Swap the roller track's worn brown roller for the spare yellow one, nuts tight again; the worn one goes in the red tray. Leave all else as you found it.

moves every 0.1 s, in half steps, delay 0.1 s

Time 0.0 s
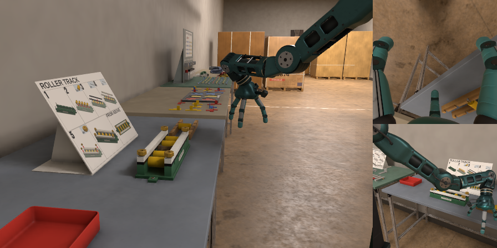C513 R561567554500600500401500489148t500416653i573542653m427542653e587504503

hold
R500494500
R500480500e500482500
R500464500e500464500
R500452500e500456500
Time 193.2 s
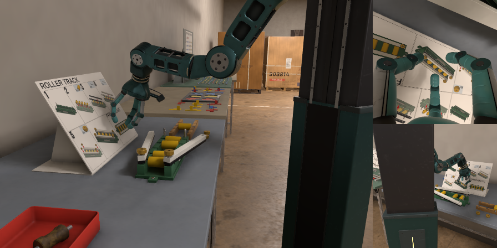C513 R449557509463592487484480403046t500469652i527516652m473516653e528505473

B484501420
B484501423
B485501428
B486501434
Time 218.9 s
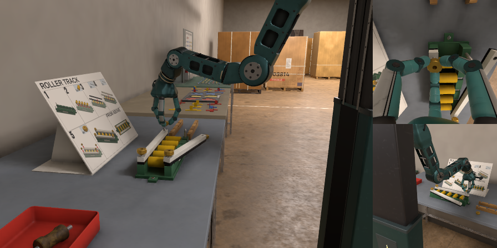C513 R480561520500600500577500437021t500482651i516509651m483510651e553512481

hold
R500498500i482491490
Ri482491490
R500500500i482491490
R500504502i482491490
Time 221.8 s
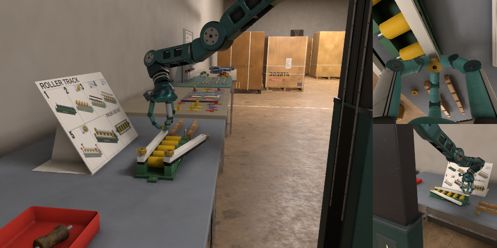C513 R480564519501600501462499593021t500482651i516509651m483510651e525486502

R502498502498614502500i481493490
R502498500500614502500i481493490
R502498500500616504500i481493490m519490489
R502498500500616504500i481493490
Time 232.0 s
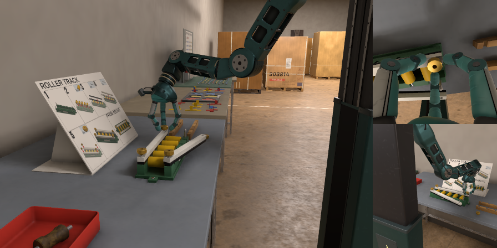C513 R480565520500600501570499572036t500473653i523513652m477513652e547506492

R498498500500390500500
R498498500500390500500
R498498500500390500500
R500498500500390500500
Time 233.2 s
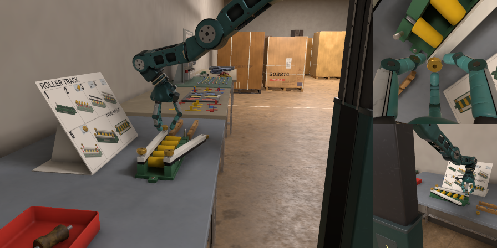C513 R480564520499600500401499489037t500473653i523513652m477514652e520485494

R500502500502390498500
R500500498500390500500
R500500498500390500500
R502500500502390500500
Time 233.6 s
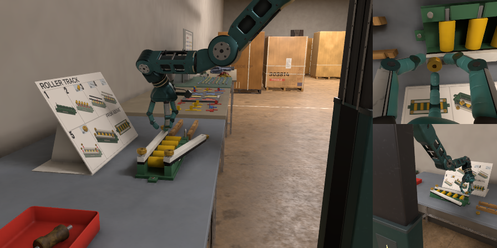C513 R480564520500600499440499420037t500473653i523513652m477514652e530497486

R502502500502390500500
R502502498500390500500
R502500500500390502500
R502500500500390502500
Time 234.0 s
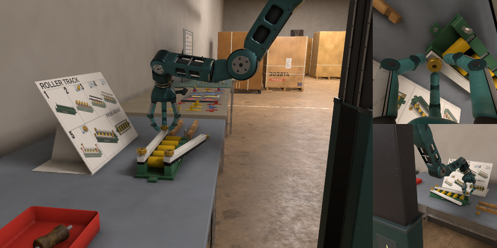C513 R480564519501600500517500402037t500473653i523513652m477514652e543507481

R500500500500390502500
R500500502500412502500
R500500502500454502500
hold
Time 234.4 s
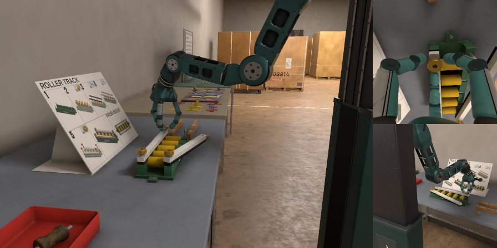C513 R480564520500600500576500435037t500473653i523513652m477514652e553511481

hold
R500500500500500500500
R500500500
Rt500506500i496498500m504498500
hold
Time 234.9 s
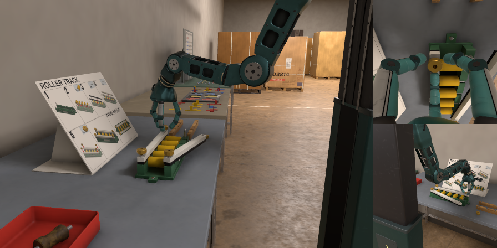C513 R480564520500600501578500437037t500473653i523513652m477514652e554512481

Rt500506500i496497500m504498500
Ri496498500m504497500
Rt500505498i495497498m505497498
Rt500510495i488493494m512493494
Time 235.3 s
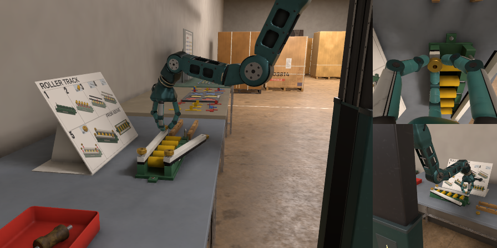C513 R480564520500600500578500437026t500480653i519511653m481511652e554512481

R500500498500520500500t500509496
R500500498498562500500i490494495m509495496
R500500498498594500500i490494495m509495496
R500500498500610500500t500510496i488493494m511494495
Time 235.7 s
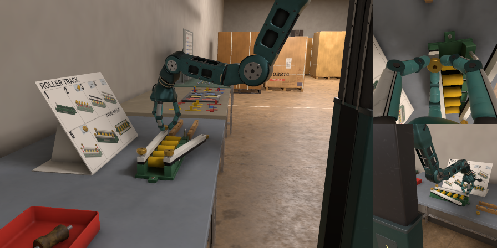C513 R480565520500600500564500423022t500481652i517510652m483510651e552511480

R500500498502612498500t500511495i487492493m512493493
R500500498502614498500m513493493
R498500498500614498500
R498498500500614500500
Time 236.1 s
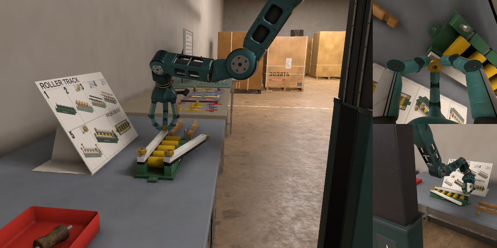C513 R480565520499600500488500401021t500481652i517510652m483510651e541506481

R498498500500614500500
R498498500500614500500
R498498500498614500500
R498498500498614502500
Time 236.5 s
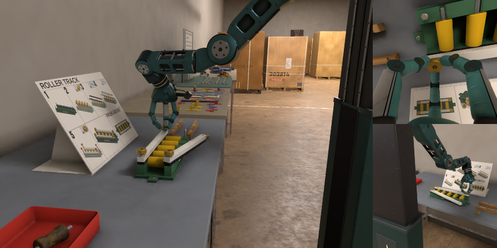C513 R480565520499600501418500443021t500481652i517510652m483510651e527495487

R500498500498614502500
R500498500498614502500
R500498500498614502500
R500498500496614502500
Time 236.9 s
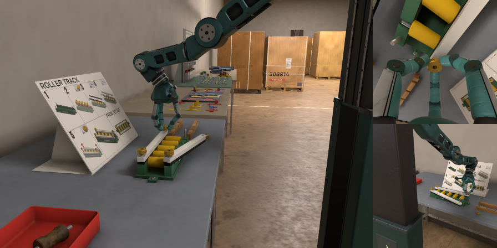C513 R480565519498600502403498522021t500482652i517510651m483510651e520483497

R500498502496614502500
R500498502496614500500t500512495i486492493m513492493
R500500502496614500500
R500500502498614502500
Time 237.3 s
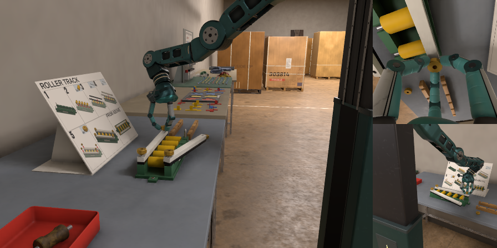C513 R480565520500600502451498587021t500482652i517510652m483510651e526487502

R500498500498614502500
R502500500498614502500t500511495i487492493m512493494
R502500500500614502500
R502500500500614502500t500510496i488492494m511493495
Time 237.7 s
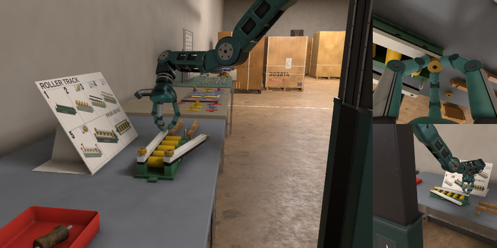C513 R480565520501600501532499595021t500482652i517510652m483510651e539499498

R502500500500616502500i489493494m511493495
R502500500500614502500i489493494m511493495
R502500498500614502500t500509496i490493495m510494495
R502500498502612502500i491494495m509494495
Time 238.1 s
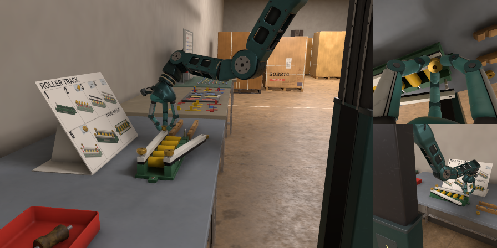C513 R480565520501600500592499540021t500481652i517510652m483510652e550508490

R500500498502596502500t500508497i491494496m508495496
R500498498502554502500i492494496m508495496
Ri492494496m507495496
R500500500t500507497i492494496m507495497
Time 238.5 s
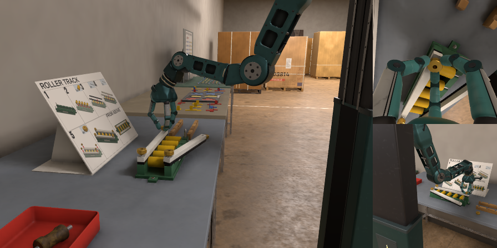C513 R480565520500600500597500476022t500481652i517510652m483510652e555512483

Rt500505497i495496497m504497498
Rt500503499i497498499m502498499
R500500498500496500500t500501500i499499500m501499500
R500500498500490500500t500499500i501500500m500500499
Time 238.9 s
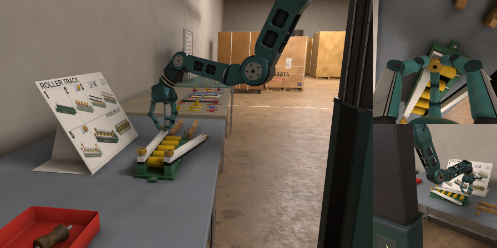C513 R480565520500600500597500476023t500481652i518510652m482510652e555512483

R500500500500482500500t500499500m499501500
R500500500500466498500t500498500i501501500m498501500
R502500500500432498500t500498500i502501500m498501500
R502500500500404500500t500493500i505503500m495503500
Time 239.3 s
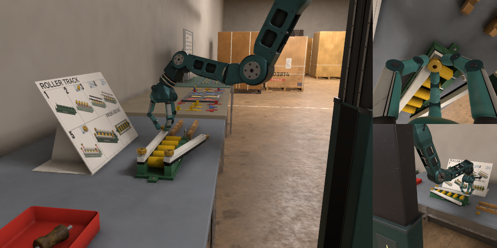C513 R480565520501600500600499497027t500478653i519511652m481511652e554511484

R500500502498392500500t500493499i504502500m496502500
R498500502498390500500t500496500
R498498502498390500500
R498498502500390500500t500501500
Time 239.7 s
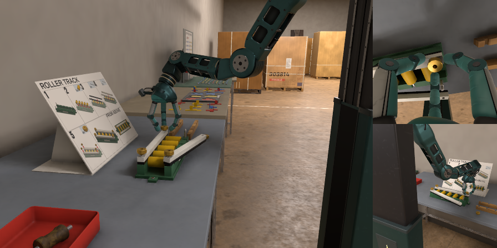C513 R480565520500600500572500569037t500472652i523513653m477513652e548507492

R498498500500390500500
R500500498500390500500
R500500500500390500500
R500498500502390500500
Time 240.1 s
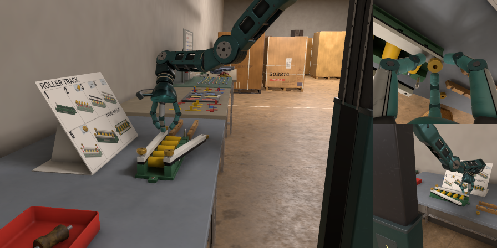C513 R480565520499600501499499600037t500473652i523513653m477513652e536496500

R498498500502390500500
R498500498502390500500
R498498498502390500500
R500498498502390498500
